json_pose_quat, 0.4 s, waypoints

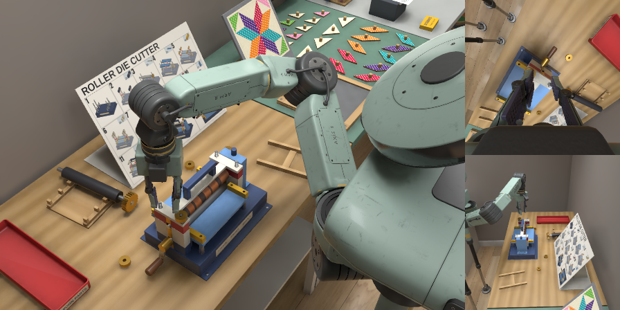R 585 101 221, 1 0 -100, 82 57 1, 33. Base. Camera 58 607 1022, 42 -60 -68, -81 -58 1
{"arm": {"position": [0.585, 0.101, 0.221], "rotation": [0.003, 0.462, 0.887, 0.002], "gripper": 0.033}, "base": [0.000, 0.000, 0.000]}

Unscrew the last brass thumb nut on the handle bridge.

{"arm": {"position": [0.562, 0.082, 0.183], "rotation": [-0.002, 0.653, 0.758, 0.000]}}
